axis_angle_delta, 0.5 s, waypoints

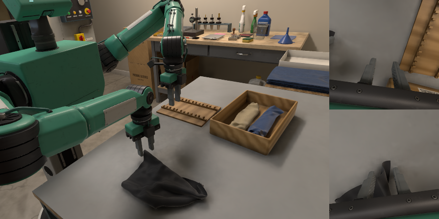R 456 -9 31, 1 -1 -100, 35 94 0, 37. L 480 183 142, 0 -1 -100, 11 99 -1, 33. Base. Camera 830 -488 514, -45 76 -48, 87 48 -6

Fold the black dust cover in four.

right position: 0.0 0.0 -2.2; rotation: 0.65 -0.50 0.57 0.1
left position: 0.0 0.0 0.0
base: 0.0 0.0 0.0
